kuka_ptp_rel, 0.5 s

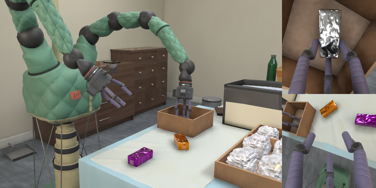R joints 12 18 40 95 107 21 18, 592 -135 182, 57 48 -66, 65 -76 1, 64. L joints 13 58 14 64 -2 37 130, 659 206 41, 10 -29 -95, -63 -76 17, 48. Torso joints 260. Camera 1267 -861 440, -61 76 -23, 78 63 0

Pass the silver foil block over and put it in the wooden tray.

R: PTP_REL {A1 -0.01, A2 0.07, A3 -0.04, A4 -0.03, A5 -0.03, A6 -0.02, A7 0.05}
L: PTP_REL {A1 0.19, A2 0.88, A3 -0.10, A4 -0.76, A5 0.04, A6 0.02, A7 -0.25}
L: GRIP(64.2)
